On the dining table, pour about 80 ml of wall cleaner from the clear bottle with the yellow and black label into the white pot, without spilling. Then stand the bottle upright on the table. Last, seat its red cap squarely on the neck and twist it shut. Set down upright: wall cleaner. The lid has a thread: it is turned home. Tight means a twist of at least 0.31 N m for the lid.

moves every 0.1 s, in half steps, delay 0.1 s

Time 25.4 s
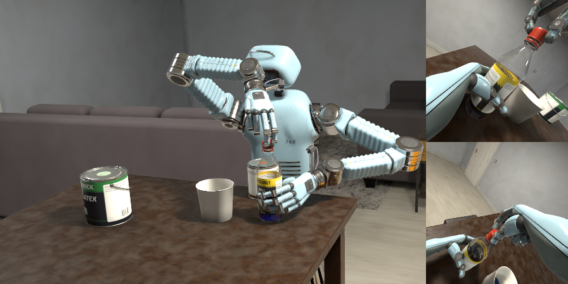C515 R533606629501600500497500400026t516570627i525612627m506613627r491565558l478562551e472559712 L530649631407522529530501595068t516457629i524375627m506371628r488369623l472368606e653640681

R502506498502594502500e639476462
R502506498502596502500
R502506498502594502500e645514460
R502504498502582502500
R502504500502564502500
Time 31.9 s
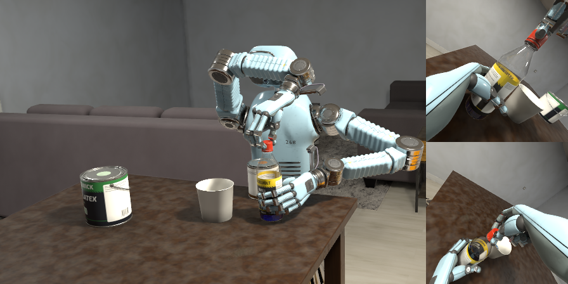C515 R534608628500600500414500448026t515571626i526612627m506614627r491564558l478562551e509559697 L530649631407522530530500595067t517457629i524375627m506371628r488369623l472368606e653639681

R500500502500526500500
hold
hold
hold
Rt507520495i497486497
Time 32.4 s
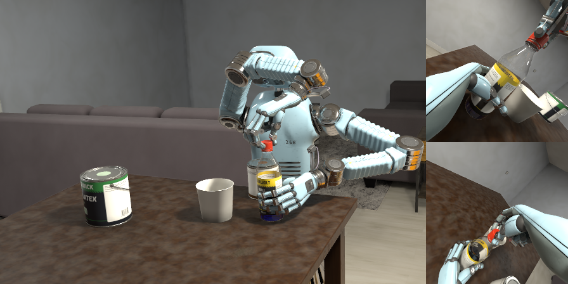C515 R534608628499600499405499469025t512571626i526611628m507615627r491564558l478562551e520561696 L530649631407523530531501595067t516457629i524375627m506371628r488369623l472368606e653639681

hold
hold
R500502500
Rt508520495
hold
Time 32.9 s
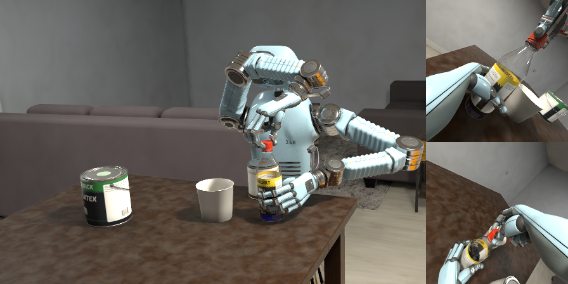C515 R534608628499600499405499469026t513571626i526612628m507614627r491564558l478562551e520561696 L530649631407522530531501595067t516457629i524375627m506371628r488369623l472368606e653639681

R498502502
Rt506517496i498488497m500486496
Rt502507499i499495499m500494499
Rt500499500i500501500m500501500
Rt500497500i500503500m499502500
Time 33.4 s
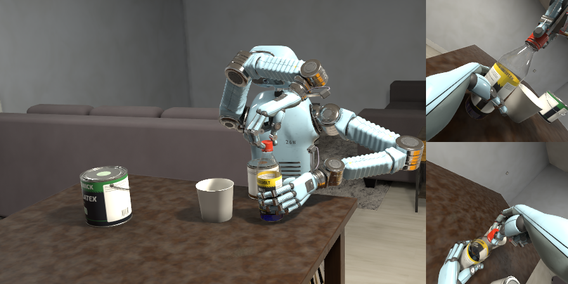C515 R534608628499600499405499469027t514570626i526612628m507615627r491564558l478562551e520561696 L530649631407522530531501595067t516457629i524375627m506371628r488369623l472368606e653639681

Rt501496500i500504500m499504500
Rt502490501i499508500m500508500r500500502l501499504
Rt503489501i499507500m500505500r500499509 L498500500500500500500
Rt503490501i499503500m500501500r500500506l501499508
R500498500500498500500t501496501m500498500r500500503
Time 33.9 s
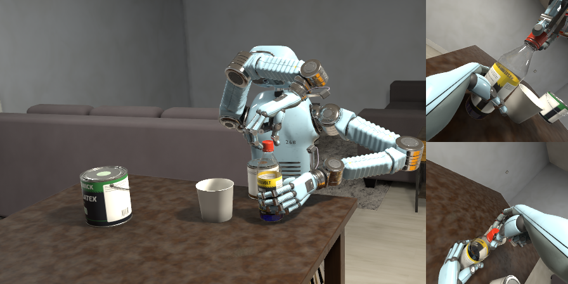C515 R534608628500600500405500470044t515561627i526620628m507622628r491564561l479561554e520562696 L530649631407523530531501595067t516457629i524375627m506371628r488369623l472368606e653639681

R498498500500468500500t501500500r500498505l501501504
R498498502500432500500t500502500r500498505l501500502
R497498506500440500500m500499500l501500502
R500498504500474498500r500500503e466484517
Rr500501502l501500502
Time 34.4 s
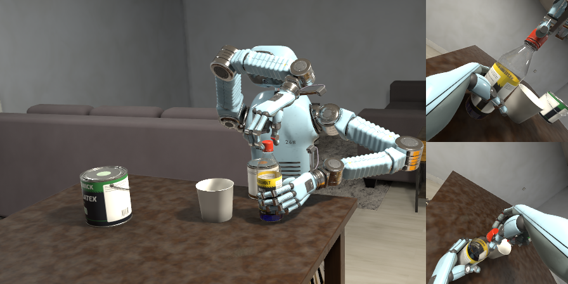C515 R533608629499600500421499439046t516558628i525620628m507621628r491562569l479561561e507556701 L530649631407523530531501595067t516457629i524375627m506371628r488369623l472368606e653639681

R502500500t500503500i500497500m500496500
Rt500504500i500495500m500495500
Ri500495500m500495500
Rt500503499i500495500m500495500
Rt500503499i500495500m500495500
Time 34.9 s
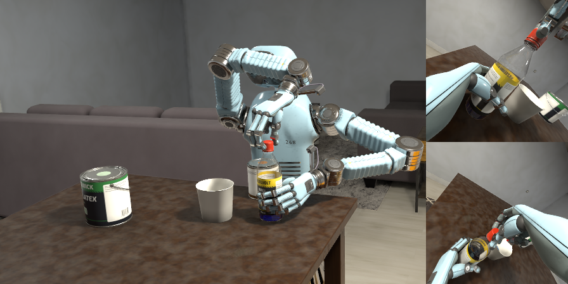C515 R534608629500600500422500438038t516561628i525616628m506616628r491563571l480561563e506555702 L530649631407523530531501595067t516457629i524375627m506371628r488369623l472368606e653639681

Rt500503499i500495500m500495500
Rt500505500i500501500m500500499
Rt500506500i500497499m500497499r499500499l500500499
Rt500514498i499491498m500491497r499500497l500500497
Rt501520496i498485497m500485496r500499496l501500496
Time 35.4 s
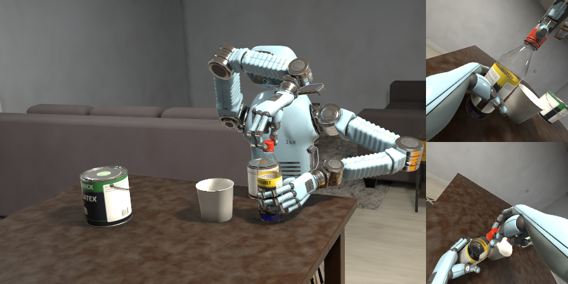C515 R534608629500600500422500438031t517566627i526614628m506613627r491563571l480561563e506555702 L530649631407522530531501595067t516457629i525375627m506371628r488369623l472368606e653639681

Rr500500496
R500498500500504500500t501521495i498483497m499483496r500500496l501500496
R500498500500512500500r500500496
R500500500500520500500r500500496l501500497
R500500502500526498500r500500496l500500497
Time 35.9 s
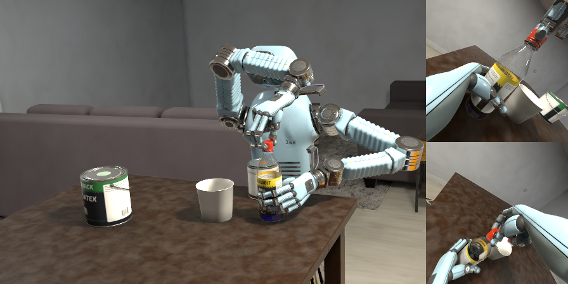C515 R534608628499600500419499441026t515569627i526611627m506612628r491562565l479561557e508556701 L530649631407523530531501595067t516457629i525375627m506371628r488369623l472368606e653639681

R500500502502528498500
R500500500502528500500t505520495m500482495r499500497l500500497
R502500500502524500500
R500500502500518498500r499501498l500501497
R498500502500512498500
